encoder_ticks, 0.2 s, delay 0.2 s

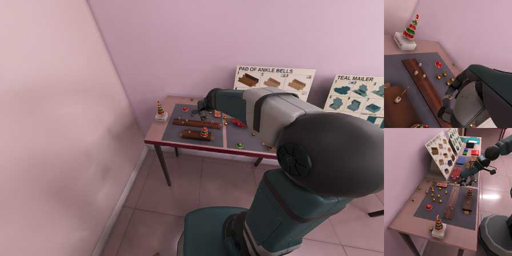R joints -12 2 115 21 0, 557 124 117, 7 2 -100, 97 21 8, 0, tips 18 35 106, 19 56 108, 6 44 67. Torso joints 476. Base. Camera 21 173 579, 70 0 -71, 0 -100 0
1907,2074,3359,2289,2050,0,18,35,106,19,56,108,6,44,67,476,0,0,2048

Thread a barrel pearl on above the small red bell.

1925,1995,3449,2283,2052,0,18,38,105,19,53,107,6,44,67,476,0,0,2048
